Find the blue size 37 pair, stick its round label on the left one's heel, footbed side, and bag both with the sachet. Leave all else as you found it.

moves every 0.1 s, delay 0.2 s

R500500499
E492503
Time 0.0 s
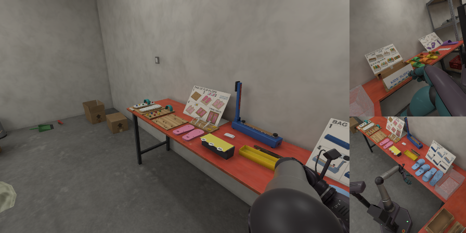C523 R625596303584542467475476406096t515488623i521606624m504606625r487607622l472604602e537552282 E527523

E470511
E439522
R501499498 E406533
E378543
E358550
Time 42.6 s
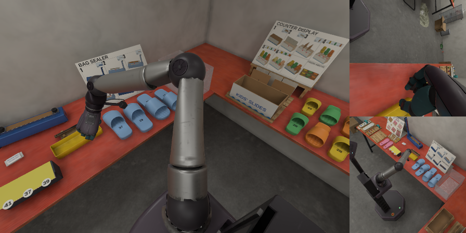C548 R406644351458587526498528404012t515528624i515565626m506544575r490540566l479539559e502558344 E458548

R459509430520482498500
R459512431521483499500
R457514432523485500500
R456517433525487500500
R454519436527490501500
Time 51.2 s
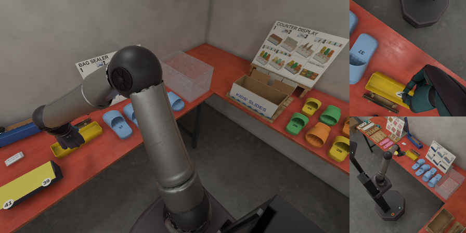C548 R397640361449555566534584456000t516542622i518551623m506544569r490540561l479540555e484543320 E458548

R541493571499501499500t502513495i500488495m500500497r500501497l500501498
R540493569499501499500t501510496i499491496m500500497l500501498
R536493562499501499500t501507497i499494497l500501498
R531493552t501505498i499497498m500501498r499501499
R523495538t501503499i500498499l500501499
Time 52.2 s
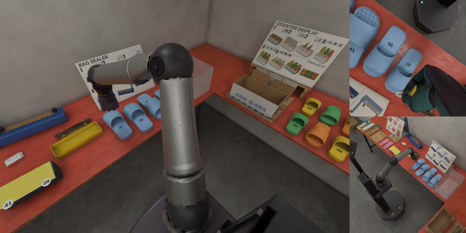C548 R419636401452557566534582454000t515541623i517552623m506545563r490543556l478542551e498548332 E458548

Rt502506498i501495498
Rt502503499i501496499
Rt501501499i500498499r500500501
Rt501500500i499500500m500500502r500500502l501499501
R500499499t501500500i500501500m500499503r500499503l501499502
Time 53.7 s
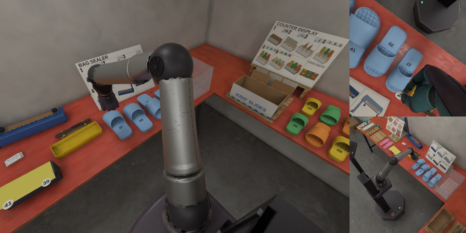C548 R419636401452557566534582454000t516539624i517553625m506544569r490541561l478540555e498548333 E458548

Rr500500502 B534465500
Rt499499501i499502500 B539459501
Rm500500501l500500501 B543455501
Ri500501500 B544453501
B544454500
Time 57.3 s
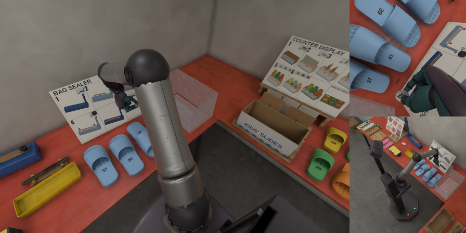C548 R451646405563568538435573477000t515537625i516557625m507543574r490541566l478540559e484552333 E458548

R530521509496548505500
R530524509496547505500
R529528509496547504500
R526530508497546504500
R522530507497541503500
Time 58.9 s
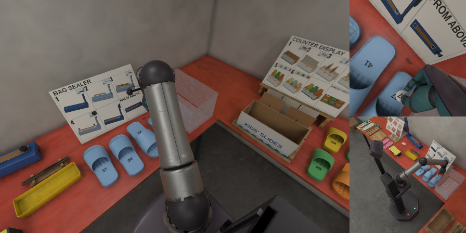C548 R470667407548574453447567552000t515537625i516557625m507543574r490541566l478540559e487566347 E458548

R500511500
R499516501
R497517503
R495515505
R494512505
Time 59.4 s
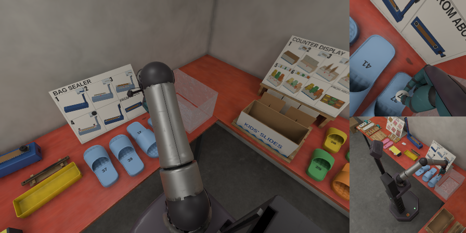C548 R470672408548574453447567551000t515537625i516557625m507543574r490541566l478540559e487569349 E458548

R494509505
R496506504
R497503502
R499501500501500501500
R500500499502500502500
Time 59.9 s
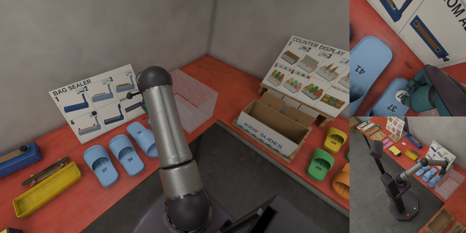C548 R467676410548574453447567552000t515537625i516557625m507543574r490541566l478540559e485573351 E458548

R501499499505500504500
R502498498507500507500
R503498497511500511500
R504499496513500514500
R504499496516500516500
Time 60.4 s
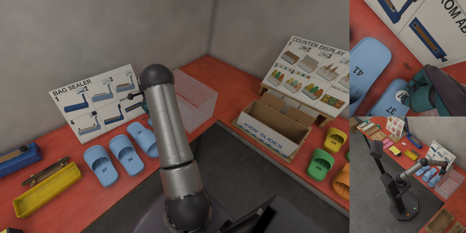C548 R467676410543580459442559556000t515537625i516557625m507543574r490541566l478540559e488569349 E458548

R504499495517500517500
R504499495518500518500
R504501495518500519500
R504503496518500519500
R504505496517500518500i499501501
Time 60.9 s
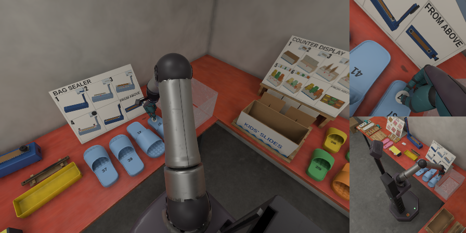C548 R468677410521596480431529567000t515537625i516556625m507543574r490541566l478540559e503559345 E458548

R504506496516500517500i499502501
R504507496514500515500
R503507496511500512500
R502507497508500509500i501497499
Ri500497499
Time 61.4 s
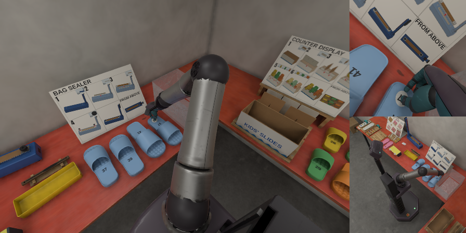C548 R468678410498600502428497570000t515536624i516559626m507543574r490541566l478540559e528562345 E458548

R500505499502500503500
hold
hold
hold
R500504499
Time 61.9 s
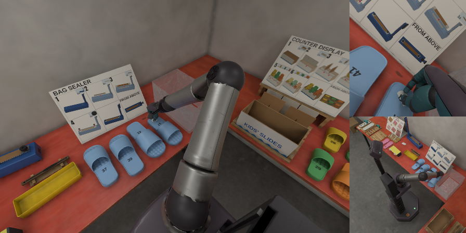C548 R468678410494600506429491570000t515537624i516557625m507543574r490541566l478540559e535565345 E458548

R500502499
R500500499t501499500
R499498499
Rt501498500
Rt500498501
R500499499
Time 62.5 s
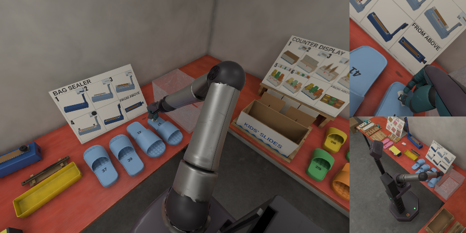C548 R468677409494600506429491569000t515537624i516557625m507543574r490541566l478540559e535565344 E458548

hold
R501500499t499500500
hold
R500501499
R500501499
R500502499
hold
R500503499
R500504500t500499500
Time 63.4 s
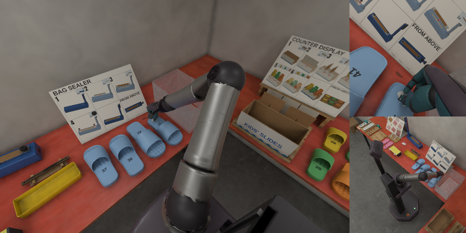C548 R468677409494600506429491569000t515537624i516557625m507543574r490541566l478540559e535565345 E458548

R500505499
R500506499
R500507499
R500507499
hold
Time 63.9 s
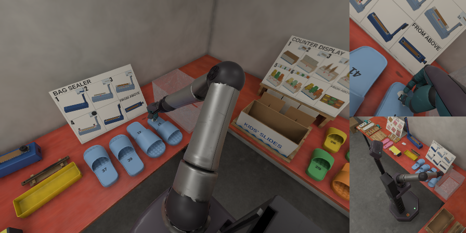C548 R468678410494600506429491569000t515538624i516557625m507543574r490541566l478540559e535565345 E458548

Rt500497501
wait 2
Rt500496502
hold
Rt499495502
R500506499
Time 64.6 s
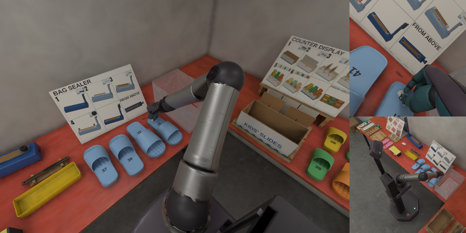C548 R468678410494600506429491569000t515539624i516557625m507543574r490541566l478540559e535565345 E458548

R500502499t499494501
R500496499
R501486499
R501476499t500494501
R501473499t501500500
R500477498t501503499
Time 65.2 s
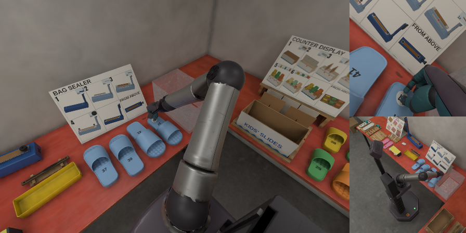C548 R468676409494600506428491569001t514534625i516557625m507543574r490541566l478540559e535563343 E458548

Rt500504499
R500493499
hold
hold
R500499499
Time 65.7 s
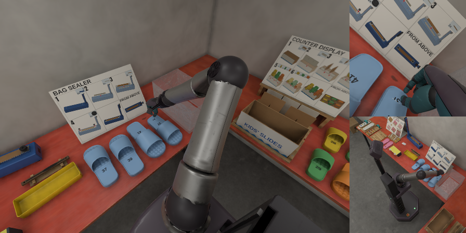C548 R468669409494600506428491569000t515536624i516557625m507543574r490541566l478540559e534559340 E458548

hold
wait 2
R501494498
R501488498
R503475496
R505464493
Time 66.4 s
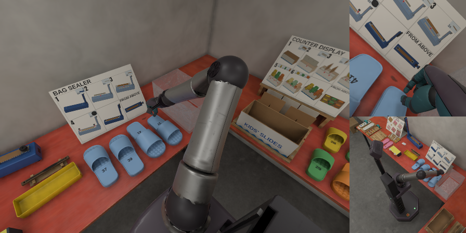C548 R468668409494600506428491569000t515536624i516557625m507543574r490541566l478540559e534558339 E458548

R511452486
R518446476
R526447465
R531453457
R531464456
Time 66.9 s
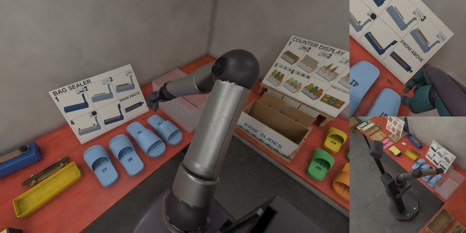C548 R472651404494600507429491569000t515536624i516557625m507543574r490541566l478540559e535546323 E458548

R527472461
R520481471
R514487481
R507493489
hold
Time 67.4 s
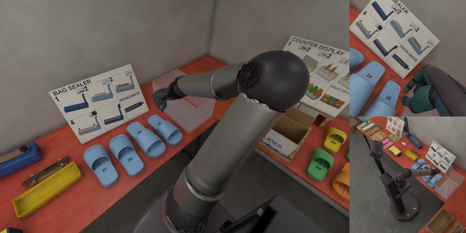C548 R483638389494600507429491570000t515536624i516557625m507543574r490541566l478540559e539538302 E458548

hold
hold
hold
R501501500500504501500t500488500i499513500
R501503499500510502500t500476500i499525500
R500506499501521504500t500466500i498534500
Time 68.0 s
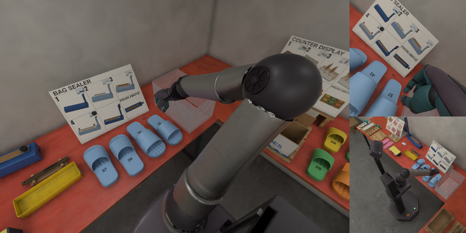C548 R484636387494600506429491569000t515536624i516557625m507543574r490541566l478540559e539538301 E458548

R499509498501531506500t500465499i500535499
R499512498501539508500
R499513497501543510500
R500513497501544511500
R502511497502544511500
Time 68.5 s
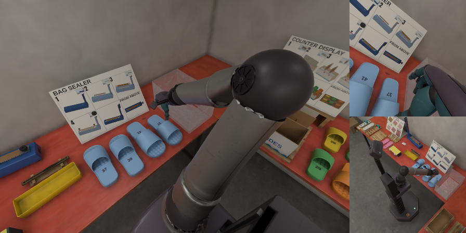C548 R484640387489599510460486591066t515492624i515603625m507543574r490541566l478540559e528534298 E458548

R504510497501545511500e465496503
R505509496500545511500e477499508
R506510495499546512500
R506511495498546513500
R506511495497546513500
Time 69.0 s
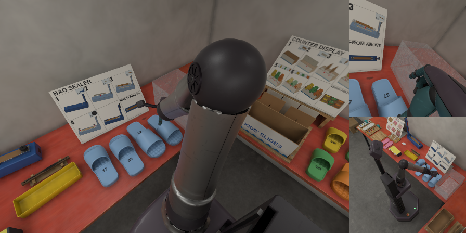C548 R485644387481596521525484596068t515490623i515602625m507543574r490541566l478540559e515532300 E458548

R506510495497545514500
R506509496496545514500
R506509496496545514500
R506509497495545514500e501510527
R506509497495544514500e503511527
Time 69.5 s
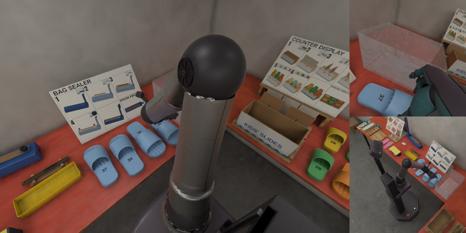C548 R487648386479593531580498560068t515490623i515602625m507543574r490541566l478540559e513535309 E458548

R506509498494544514500
R506509498493545514500
R505510498493545513500
R505511499492544513500
R505511500492542512500
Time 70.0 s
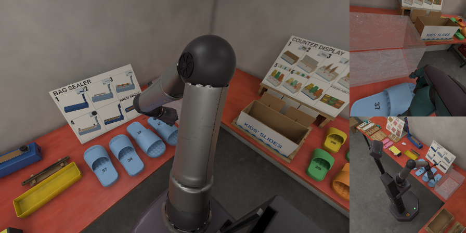C548 R490652385483592536598519498068t515490623i515602625m507543574r490541566l478540559e514539320 E458548

R505511501492540511500
R504509500493532509500
R503506500494523506500
R502503499497513504500
hold
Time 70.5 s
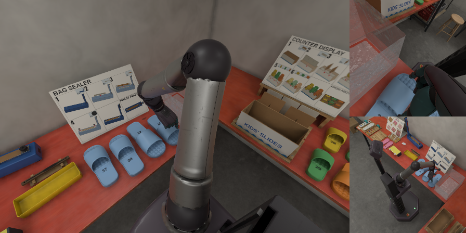C548 R491657385488593534577530444068t515490623i515602625m507543574r490541566l478540559e517545329 E458548

R501500499
R501500499500500500500
hold
hold
R500504499
R500510499
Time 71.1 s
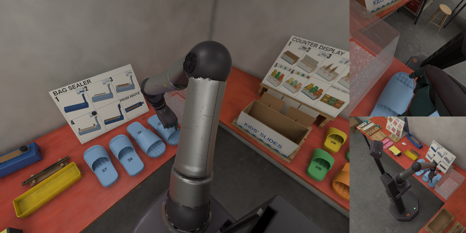C548 R492657385489594534572531438068t515490623i515602625m507543574r490541566l478540559e517546329 E458548

R499519500
R499526500500499500500
R499529501
R500527501
R500522501
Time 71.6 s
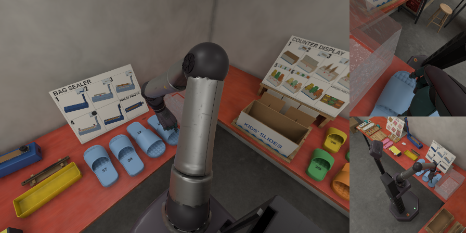C548 R492664385489594533572530438068t515490623i515602625m507543574r490541566l478540559e517549334 E458548

R500517500
R500510500
hold
hold
hold
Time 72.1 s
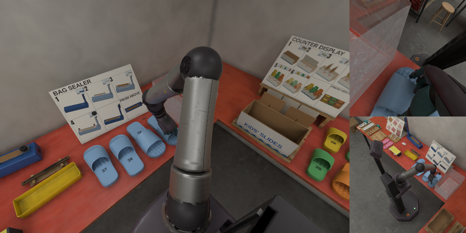C548 R491672386489594533572530438068t515490623i515602625m507543574r490541566l478540559e516553339 E458548

Rt500508501i500495501
hold
Rt500507501i500497500
Rt500499500i500502499
Rt500502500i500506498
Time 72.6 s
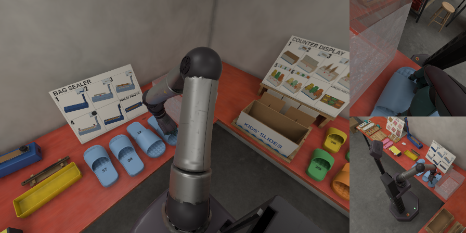C548 R491672386489594533572530438058t515496624i515594627m507543574r490541566l478540559e516553339 E458548

Rt500508501i500501500m500500499r500500499l501500499
Rt500513502i500495501m500500497r500500497l501500497
Rt500514501i500493501
Ri500493501m500500497r500500497l500500498
Rm500500497r500500497l500500498
Rt500510500i500492501m500500497l500500498
Rm500500497r500500497l501501498
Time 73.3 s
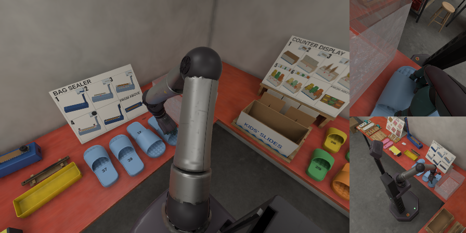C548 R491672386489594533572531438050t515503625i515593627m507543570r490541562l479540556e516553339 E458548

Rt500510500i500492501m500500497l500501498
Rm500500497r500501497l500501498
hold
Rt500511500i500492500m500501498r500501498l500501498
hold
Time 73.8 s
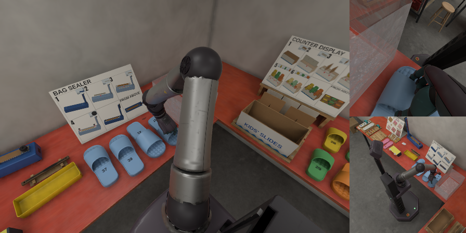C548 R491672386489594533572531438049t515504625i515591627m507543565r490541558l479541553e516553339 E458548

hold
R501499499t501511500i501491500m500501498r499501499
R501496499502500501500
R501491498503499503500
R501481498504499504500t500512500i500491500r500501499
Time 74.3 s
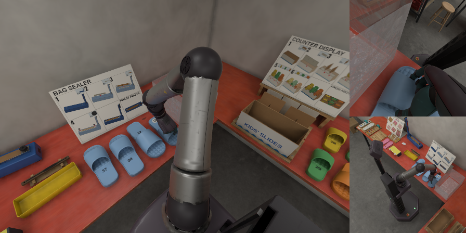C548 R491672386489594533572531438046t515506625i515589627m507545563r490542556l478542551e516553338 E458548

R501472498
R500461499502500502500
R500453499501500501500
R500448500
R501447499
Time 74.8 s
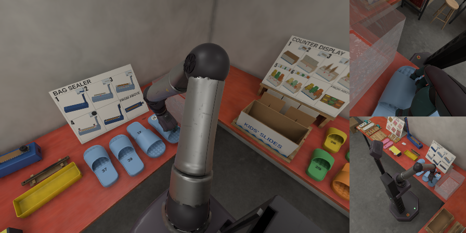C548 R491662385485592537572536440044t514508625i515588626m507545562r490543556l478542551e518546329 E458548

R500450499
R501455499
R500465499
R501476499t501512499i500489500
R500487500
